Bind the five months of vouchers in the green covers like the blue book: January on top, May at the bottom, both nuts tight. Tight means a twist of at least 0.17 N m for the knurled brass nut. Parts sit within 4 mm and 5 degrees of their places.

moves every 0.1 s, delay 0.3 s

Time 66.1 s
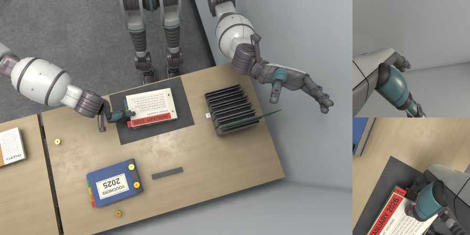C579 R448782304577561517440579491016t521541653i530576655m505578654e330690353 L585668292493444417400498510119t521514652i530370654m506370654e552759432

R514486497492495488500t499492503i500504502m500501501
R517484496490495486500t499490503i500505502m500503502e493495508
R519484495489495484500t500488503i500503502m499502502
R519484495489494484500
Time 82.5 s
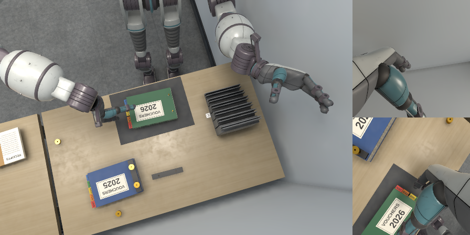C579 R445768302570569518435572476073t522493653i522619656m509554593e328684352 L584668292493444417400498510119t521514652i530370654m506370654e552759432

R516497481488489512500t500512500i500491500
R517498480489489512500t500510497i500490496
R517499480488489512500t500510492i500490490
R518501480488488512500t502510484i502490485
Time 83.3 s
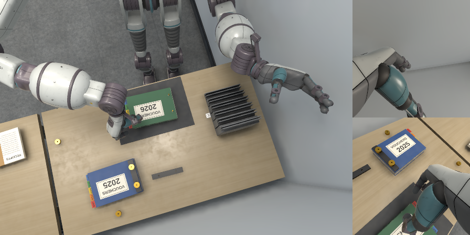C579 R456768285539592511431536437032t524521639i524594640m509554593e347690333 L584668292493444417400498510119t521514652i530370654m506370654e552759432

R520507477491485509500t500502499i500497500e525502483
R520507476491485509500e524500484
R520509476491484508500t500502500e523500485
R520510474491483507500t500501500i500498499e521499486
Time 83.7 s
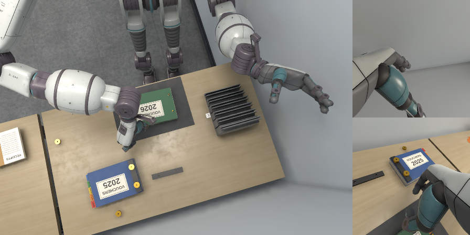C579 R463770275524597504442518420023t524528633i525588635m509554593e358690324 L584668292493444418400498510119t521514652i530370654m506370654e552759432

R520512474492483507500t501506499i501495498m500500497e521499487
R521513473494483507500t500502500i500499500m499500500
R521514472495482506500t500502500i500498500m500500499
R521517472496481505500t500499501i500503501m500500502
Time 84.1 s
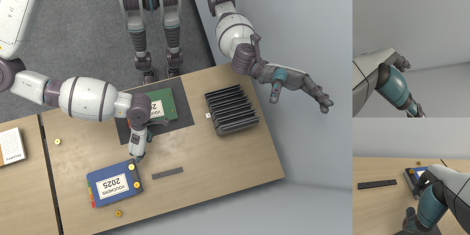C579 R471774265512599497462502408020t524530633i525585634m509554592e367689318 L584668292493444417400498510119t521514652i530370654m506370654e552759432

R521518472497481504500e519497490
R521519471498481504500e520496489
R521520471499480503500e521497490
R519521474501482502500e520499491
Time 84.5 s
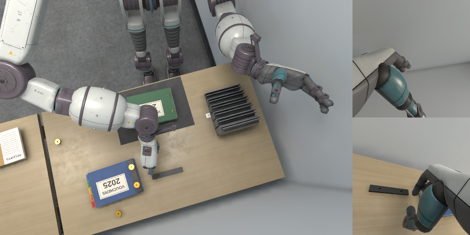C579 R478780254505600494484495401018t524531633i526585635m509554592e374689315 L585668292493444417400498510119t521514652i530370654m506370654e552759432

R516517476501484502500
R512513482501488501500
R508509488501492500500
hold
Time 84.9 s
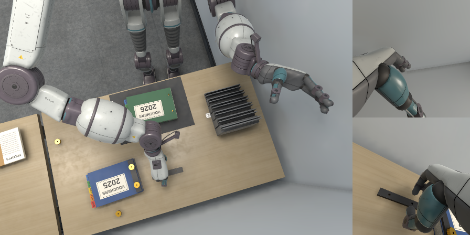C579 R486788242500600495511495401019t524531633i526586635m509554593e383688310 L585668292493444417400498510119t521514652i530370654m506370654e552759432

R500502499
hold
hold
hold
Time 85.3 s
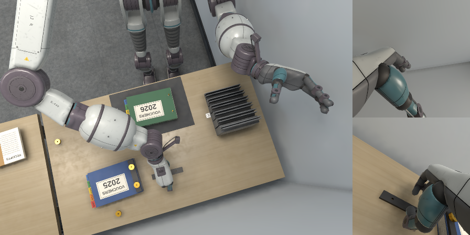C579 R489791238500600496521496402019t524531633i526586635m509554593e388688308 L585668292493444417400498510119t521514652i530370654m506370654e552759432

hold
hold
R500501500
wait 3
R501507501
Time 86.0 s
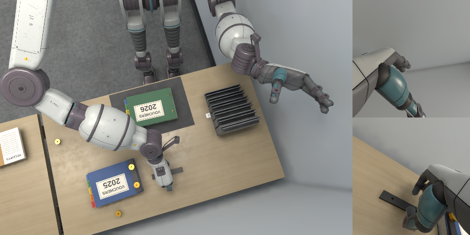C579 R489791238500600496521496402019t524531633i526586635m509554593e388688308 L585668292493444417400498510119t521514652i530370654m506370654e552759432

R502513502
R502517503
R502513502e507505500
R501512501e506503500
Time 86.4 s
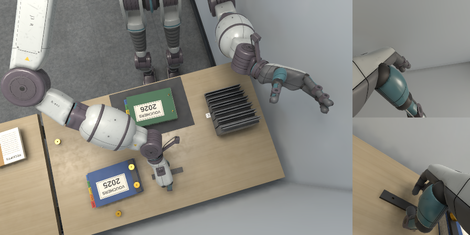C579 R489793238500600496521496402019t524531633i526586635m509554593e388688309 L584668292493444417400498510119t521514652i530370654m506370654e552759432

R501509500e505503501
R500507500501500501500e502504501
R500502500e501502500
R499500500500500500500
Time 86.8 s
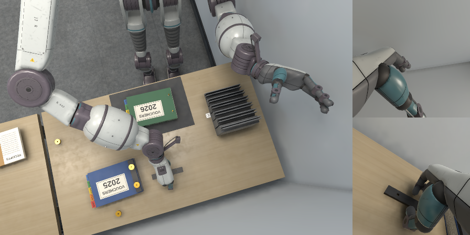C579 R490798239500600496521496402019t524531633i526586635m509554593e390691309 L585668292493444417400498510119t521514652i530370654m506370654e552759432

Rt500499500
hold
Rt500502500i500499500
Rt500505500i500495500
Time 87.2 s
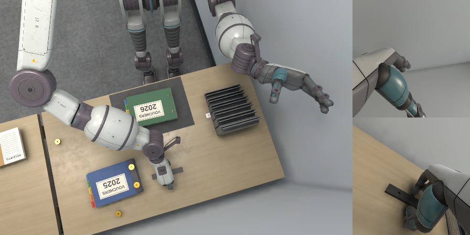C579 R490799239500600497521497402019t524531633i526586635m509554593e391692309 L585668292493444417400498510119t521514652i530370654m506370654e552759432

hold
Ri500496500
Ri501496500
Rt500501500i501496500
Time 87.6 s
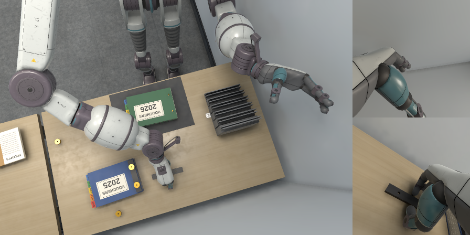C579 R490799239500600497521497402015t524533633i526584635m509554593e391692309 L585668292493444417400498510119t521514652i530370654m506370654e552759432

Rt500502500i501496500
Rt500503500i500496500
Rt500503500i500496500
R500501500t500500499i500499499m500500499
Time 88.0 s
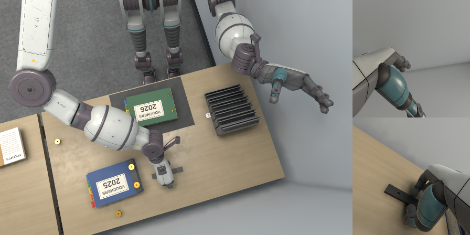C579 R490799239500600497521497402010t524536633i527579635m509554593e391692309 L584668292493444417400498510119t521514652i530370654m506370654e552759432

Rt500502498i500498498m500500497
Rt501504498i501496498m500499496
Rm500500496
R500501500t501505499i501495499m500500496
Rm500500496
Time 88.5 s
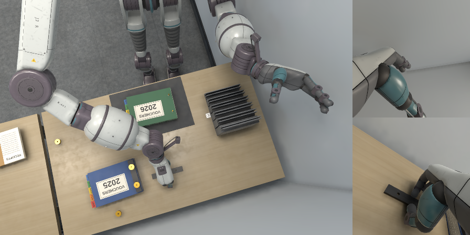C579 R490800239500600497521497402008t524537633i526577634m509554591e391692309 L584668292493444417400498510119t521514652i530370654m506370654e552759432

Rm500500496
Rt500505498m500500496
hold
Rm500500496
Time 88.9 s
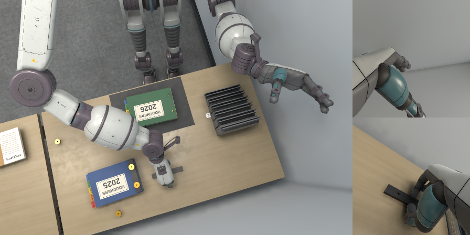C579 R490799239500600496521497402007t525537633i527576635m509554585e391692309 L584668292493444417400498510119t521514652i530370654m506370654e552759432

hold
hold
R500496500m500501498
R500489500
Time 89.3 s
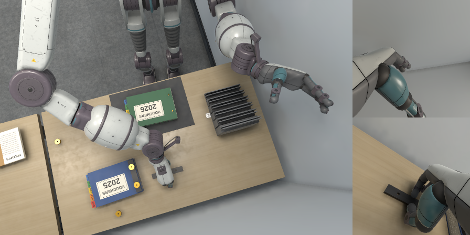C579 R490799239500600496521497402007t524537633i527576635m509554581e391693309 L584668292493444417400498510119t521514652i530370654m506370654e552759432

R501482501500499500500
R501478504500498500500t501505499i501494498m500501499
R500470509500497500500e488481496
R500460512500496500500e484474495
